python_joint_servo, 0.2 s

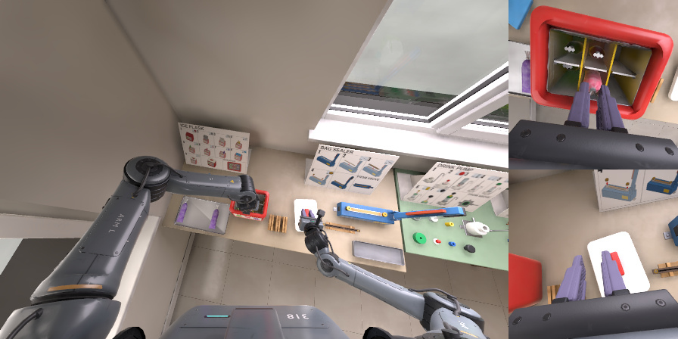R joints -7 47 -65 105 42 -45 -131, 323 -260 208, 63 -11 -77, -17 -99 0, 26. L joints 68 9 -120 88 -55 -26 -20, 356 28 226, 8 0 -100, -16 -99 -1, 15. Torso joints 686. Base. Head 0 69. Camera 216 0 1073, 36 0 -93, 0 -100 0
right.servo_j([-0.119, 0.819, -1.134, 1.834, 0.730, -0.792, -2.281])
right.gripper.move(0.026)
left.servo_j([1.185, 0.150, -2.096, 1.540, -0.957, -0.446, -0.355])
left.gripper.move(0.015)
torso.move(0.686)
base.move(0.000, 0.000, 0.000)
head.move(0.001, 1.199)

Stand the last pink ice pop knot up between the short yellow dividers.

right.servo_j([-0.119, 0.818, -1.134, 1.832, 0.728, -0.790, -2.280])
left.servo_j([1.138, 0.123, -2.139, 1.450, -0.879, -0.440, -0.409])
left.gripper.move(0.013)
